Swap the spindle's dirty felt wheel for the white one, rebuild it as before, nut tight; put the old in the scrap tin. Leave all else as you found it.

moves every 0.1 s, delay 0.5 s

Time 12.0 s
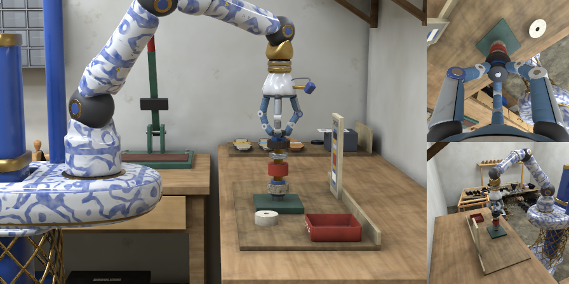C509 R541559660500600499406500465031t500477646i520512645m479511646e469476628

R500497500500502500500t500499500i501501500m499501500e502503495
R500499501500515500500t500498500i502501500e500499501
R500501500500530500500t500498500i502501500m499501500
R499501501500544501500t500496500i503502500m497501500
R500501501500553501500m497501499
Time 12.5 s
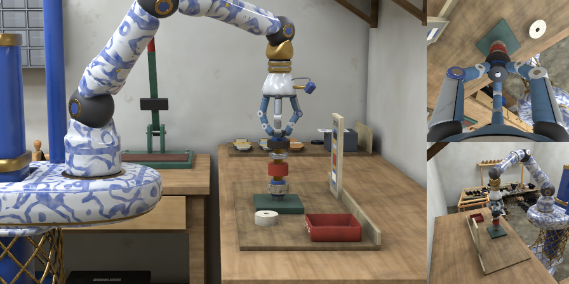C509 R541558660500600500406500465033t500476646i521512646m478511646e470477626

R500500500500556500500t500497500i502501500
R500500500500557500500t500498500i502501500m499501500
R500500500500557500500t500498500m499501500
R500500500500557500500m499501501
R500499500500557500500i501501500
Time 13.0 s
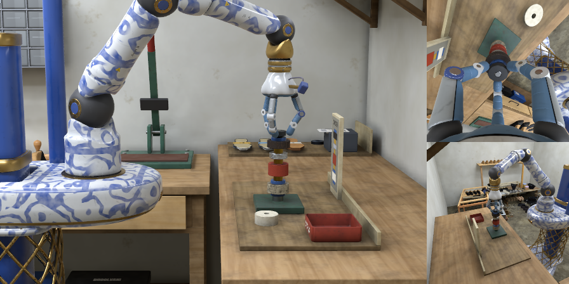C509 R541558660500600500401500514040t500472646i524514646m475513646e469475630

R500499500500557501500
R500500500500556501500m500501500
R500500500500557500500
R500500500500557500500
R500500500500557500500
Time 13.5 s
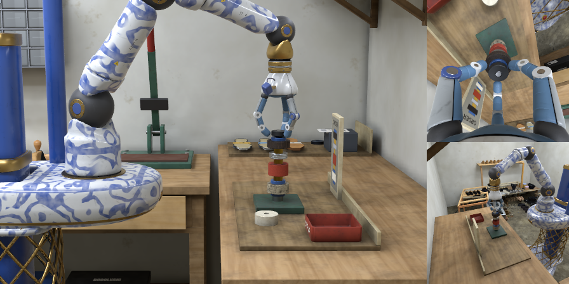C509 R541558660500600500463500593045t500469646i526515646m473515646e467471639

R500500499500557500500
R499499499500557500500
R500500500500557500500
R500500500500557501500
R500500500500557500500
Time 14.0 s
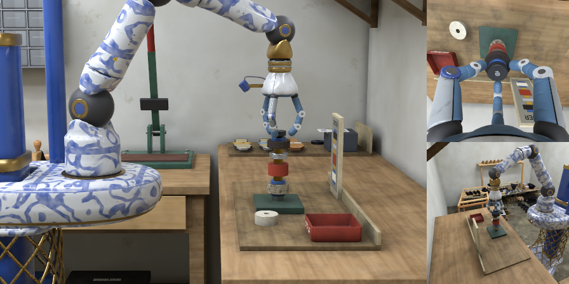C509 R541558661500600500562500579046t500469646i527516646m473516646e466469645

R500500500500557500500
R500500500500556500500
R500500500500557500500
R500499500500557500500
R500499500500557500500
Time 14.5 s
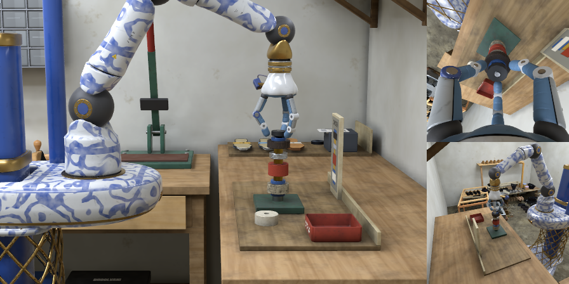C509 R541558660500600500597500475046t500469646i527516646m473516646e466468651

R500500500500557500500e499500505
R500500500500557500500
R500500500500557500500
R500500501500557500500
R500500501500557500500
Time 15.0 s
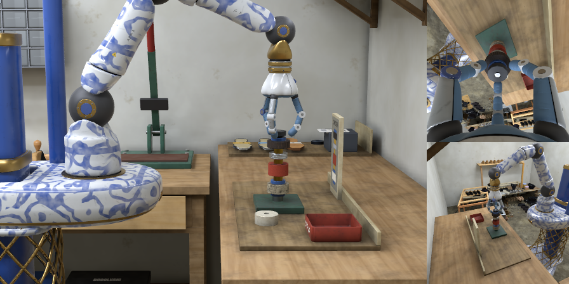C509 R541558660500600500527500404046t500469646i527516646m473516646e465468655

R500500500500556500500
R500500500500549500500
R499500500500539500500
R499500500500522500500
R500499500
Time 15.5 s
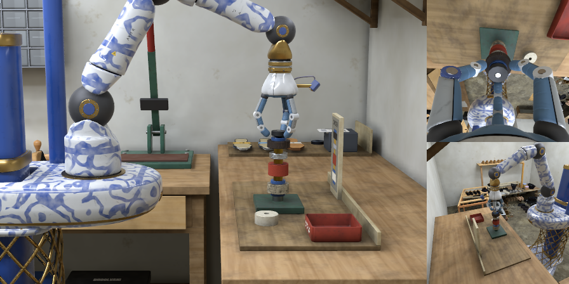C509 R541558660500600500430500429046t500469646i527516646m473516646e465468659

hold
hold
Rt500502500i499499500m502499500
Rt500507500i494496500m507496500
Rt500506500i496497500m505497500
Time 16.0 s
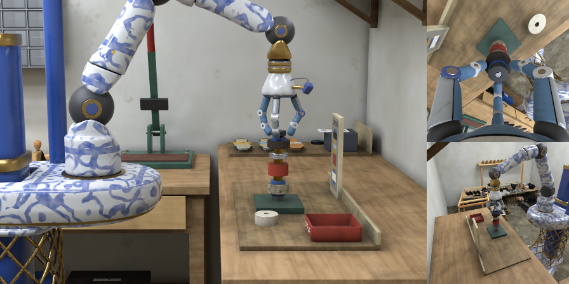C509 R541558660500600500402500478046t500469646i527516646m473516646e465468662

Rt500504499i494496498m506496498
Rt500501500i499500500m501499500
Rt500504500i501500500
Rt500503501m499501501
Rt500501500i499499500m502499499
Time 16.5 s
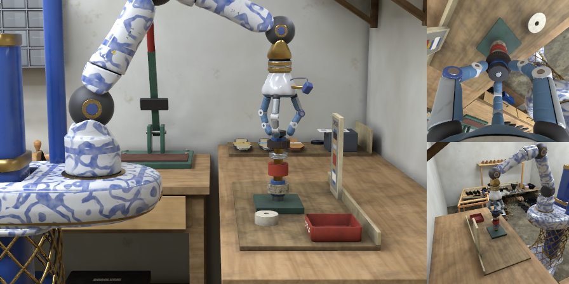C509 R541558660500600500403500478037t500474646i523514646m477513647e465468662

Rt500505497i490495496m511494495
Rt500512494i483490492m518489491
R500500500500498500500t500515493i480489490m520488489
R500500500500485500500t500512495i484491493m516490492
R500499500500470500500t500509496i488494495m513492494
R500499500500456500500i489493495
R500499500500448500500t500510496i488492495m515493494
R500499500500444500500t500511495i486491493m517492492
R500499500500443500500t500513494i484489492m519491491
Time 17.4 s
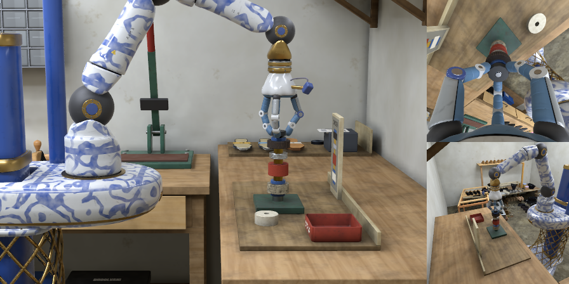C509 R541558660500600500405500469031t500477645i521512645m479511645e465468661

R500499500500442499500t500514494i483489491m520490490e500499488
R500499499500443499500
R500499499500443500500
R501499500500443500500
R501499500500443500500
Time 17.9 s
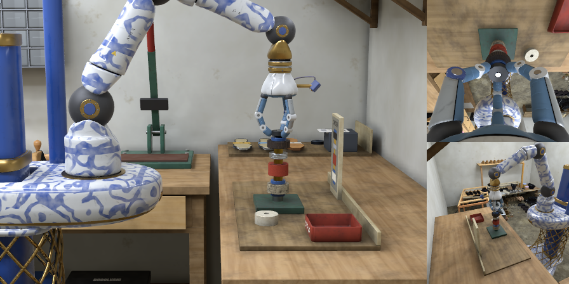C509 R541558661499600500467500405031t500477645i521513645m479511646e465468658

R500499500500442500500
R500499500500443500500
R501499500501443500500
R501499500501443500500
R501499500500443500500
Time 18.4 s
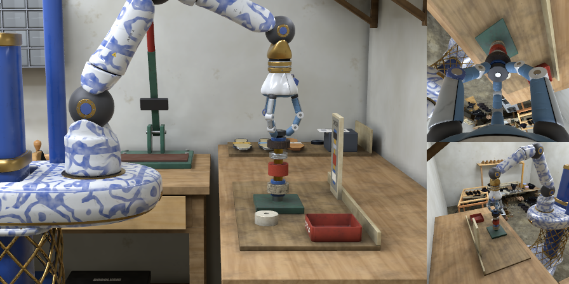C509 R541558660500600500566500425031t500477646i520512645m479511646e465468653

R500499500500443499500
R500499500500443500500
R500499500500443500500
R500499500500443500500i484489492m520492491e502503487
R500499500500443500500
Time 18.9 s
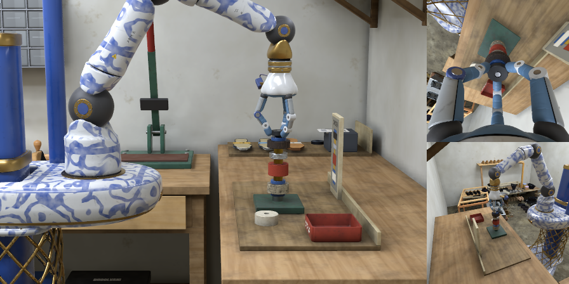C509 R541558660500600500598500520031t500477646i521512645m479511646e466469648

R500499500500443500500
R500499501500443500500
R500499500500443500500
R500499500501443500500
R500499500501443500500
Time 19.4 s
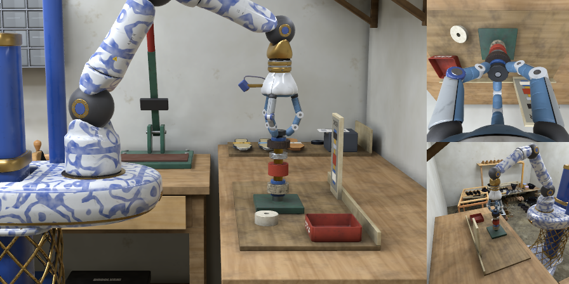C509 R541558660500600500532500595031t500477646i521512646m480511646e467470643

R500499500500443499500m518490490
R499499500500443499500
R499499500500442499500e503508482
R500499500500445500500
R500499499500452500500
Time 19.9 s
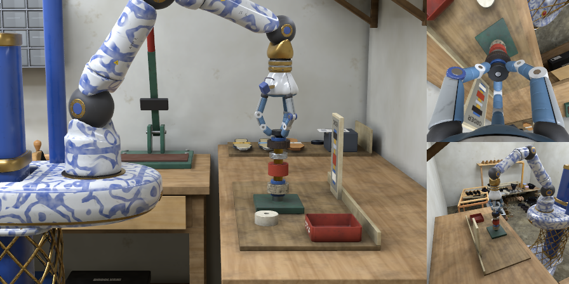C509 R541558660499600500433500575031t500477646i522511646m480512646e468472636

R500499499500461500500e503508485
R500499499500477500500
R500499499500492500500t500512495i486491493m516492492
Rt500513494i485490492m519491491
Rt500514493i484489491m520490490
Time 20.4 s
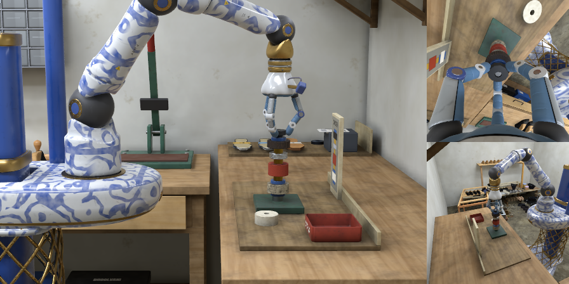C509 R541558660500600500401500485031t500477646i521512646m479511646e470476628

Rt500509496i490493495m513494494
R500498500t500503499i496498499m504498499e500502496
Rt500499500i501500500m499500500e500504494
R500497499t500499500i501501500m499501500
R500497500501503500500t500498500i502501500m499501500e500502495
R500499500500515500500t500498500i502501500m499501500e499499499
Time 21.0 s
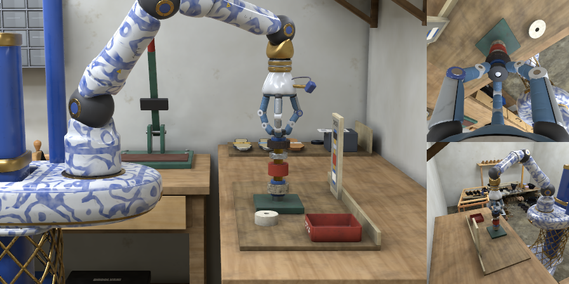C509 R541558660500600500406500465031t500477645i521512646m479511646e470477626

R500502500500530500500t500496500i503502500m497502500
R500502501500544500500t500497500
R499501500500552500500
R499500500500556501500t500498500i502501500m498501500
R500499500500557501500m499501500
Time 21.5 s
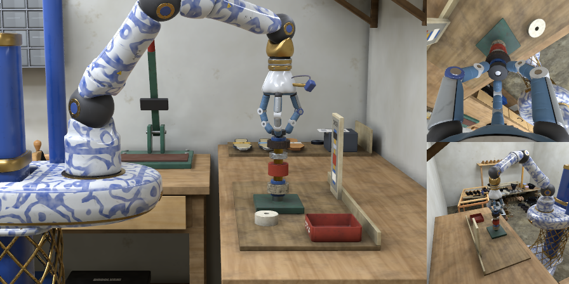C509 R541557660500600500404500473037t500474646i523513646m476513647e471478624

R501499500500557500500
R500500500500557500500
R499500500500557500500t500499500
R500500500500557500500
R500500500500557501500
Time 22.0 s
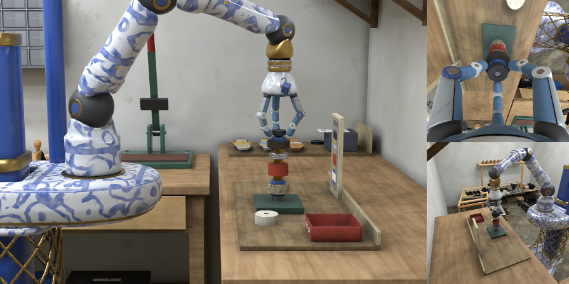C509 R541558660500600500428500569045t500470646i526515646m473515647e469474632

R500500500500557501500
R500500500500557500500
R500499500500557500500
R500499500500557500500
R500500500500557501500
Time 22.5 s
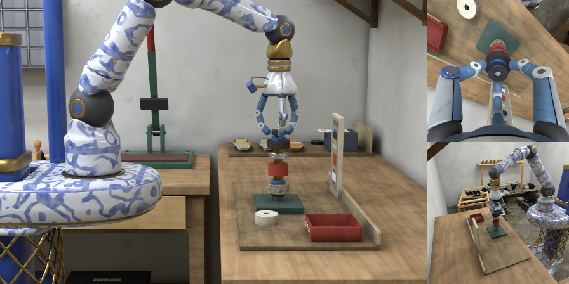C509 R541558660500600500524500597046t500469646i527515646m473515647e467470640

R500500500500557501500
R500500500500557500500
R500500500500557500500
R500500500500557500500
R500500500500557500500
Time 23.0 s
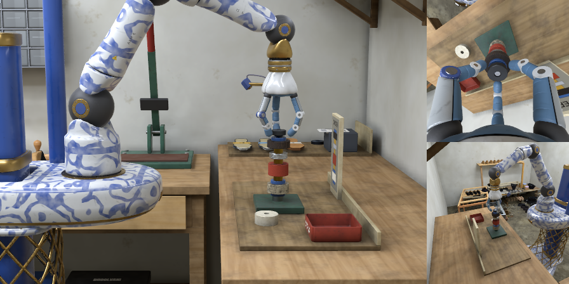C509 R541558660500600500593500537046t500469646i527515646m473515647e466469646

R500500500500557500500e499500505
R500499500500556500500
R500499500500557500500
R500500500500557500500
R500500500500557500500
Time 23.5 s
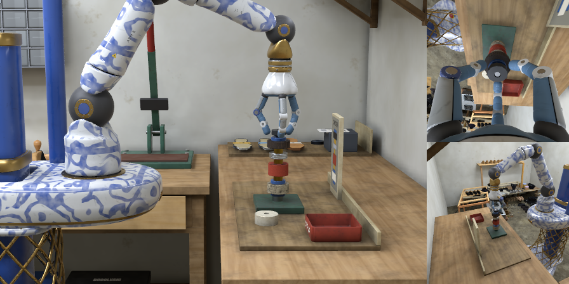C509 R541558661500600500572500430046t500469646i527515646m473515647e466468652

R500500500500557500500
R500500500500557500500
R500500500500557500500
R500500500500555500500
R500500500500549501500
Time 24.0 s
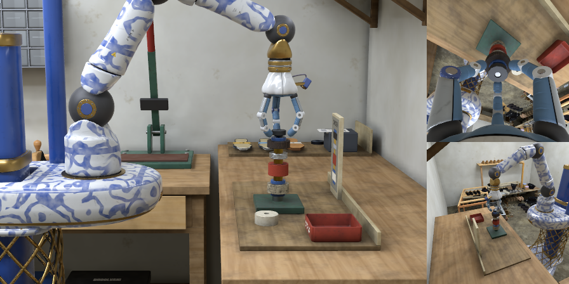C509 R541558660500600500475500403046t500469646i527515646m473515647e465468655

R500500500500539501500
R500500500500523500500
hold
hold
hold
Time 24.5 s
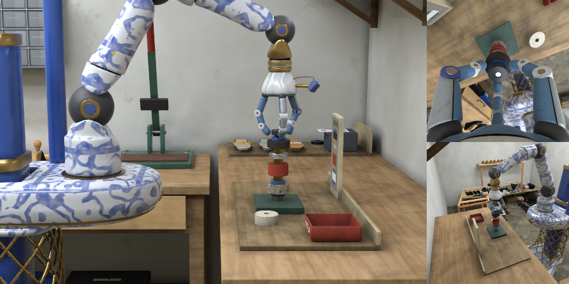C509 R541558660500600500409500459046t500469646i527515646m473515647e465468660

Rt500502500i498499500m503499500
Rt500507500i494496500m507496500
Rt500511500i491495500m509495500
Rt500501500i497499500m503498499
Rt500504498i492496497m509495496
Rt500509496i486492493m515491492
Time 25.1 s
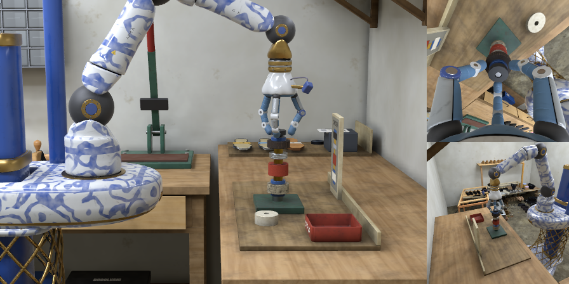C509 R541558660500600500402500478045t500469646i526515646m473515647e465468661

R500500500500498500500t500512495i483491491m518490491
R500499500500485500500
R500499500500470500500
R500499500500456500500i484490492m518491491
R500498500500447500500t500511495i483489491m519490490
R500498500500443500500m520491490e500499489
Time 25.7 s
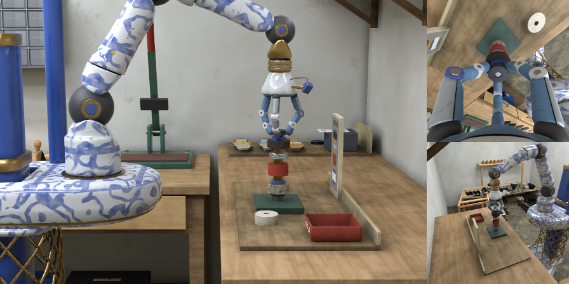C509 R541558660500600500403500477032t500476645i521512646m479512646e465468661

R500499500500443499500t500512495
R500499500500443499500
R500498500500443500500
R500498500500443500500
R500499500500443500500
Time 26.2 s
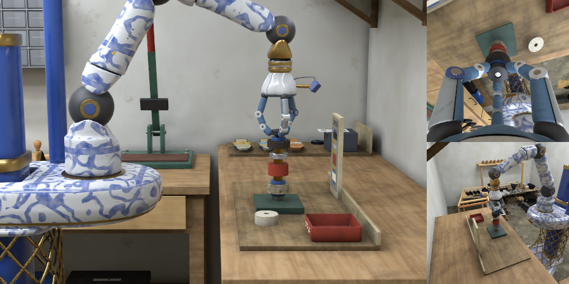C509 R541558660500600500440500420032t500476645i520512645m478511646e465468657

R500498500500443500500
R500498500500443500500
R500498500500443500500
R500498500500443500500
R500498500501443500500e501502488
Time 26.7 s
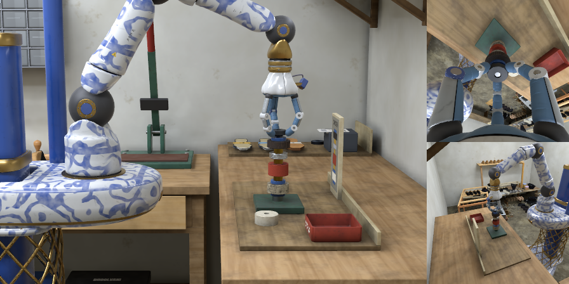C509 R541558660500600500549500413032t500476645i520512645m478511646e465468653

R500498500501443500500
R500498500500443500500i484490492m521492490
R500498500500443499500
R500498500500443499500
R500498500500443500500
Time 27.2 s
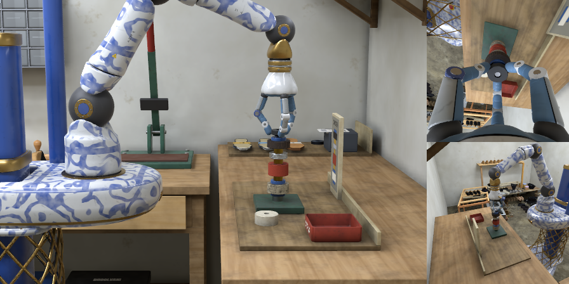C509 R541558660500600500599500489032t500476645i520512645m478511646e466468648

R500498500500443500500
R500498500500443500500e502504485
R500498500500443500500
R500498500500443500500
R500498500500443499500
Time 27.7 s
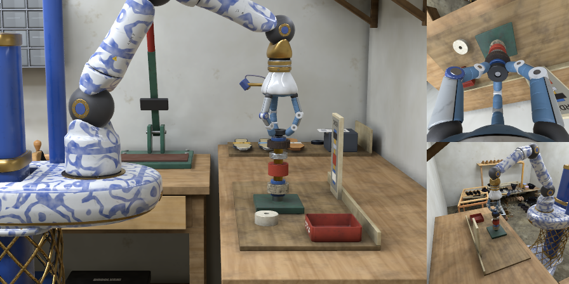C509 R541558660500600500560500580032t500476645i521512646m479512646e466470643

R500498500501443499500
R500498500500443500500
R500498500500443500500
R500498500500443499500
R500498500500444499500
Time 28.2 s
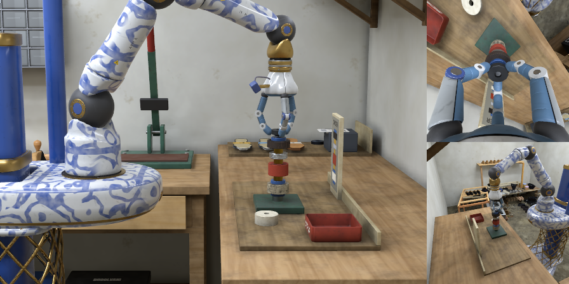C509 R541558660500600500451500587032t500476645i521512646m480512646e468472636

R499498500500451500500
R500498500500461500500e505512482
R500498499500477500500
hold
hold
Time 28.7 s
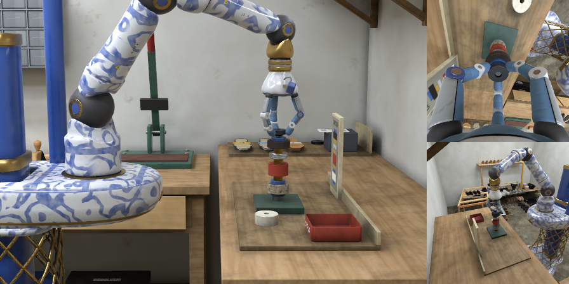C509 R541558660500600500401500511032t500476645i521512646m480512646e469475628

hold
R500497500t500506498i491495496m510495496
Rt500501500i500500501m501500500
R500497500t500499500i501500500m499500500
R499497500500502500500t500498500i501501500m499501500
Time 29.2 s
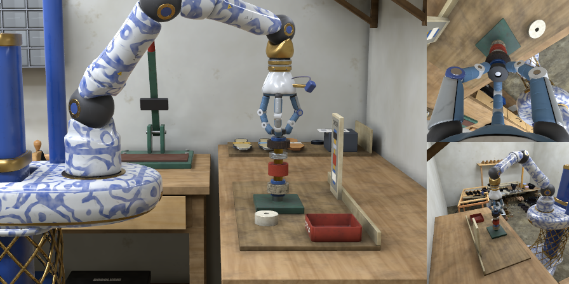C509 R541558660500600500406500465032t500476645i521512646m479512646e471479624

R499499500500515500500t500498499i501501499m499501499
R500501500500530500500t500498499i502501499m498501499
R500501500501544500500t500497499i503502499m497501499
R500500500501553500500t500498500i503502500m497502500
R500500500500556500500t500497501m497502500
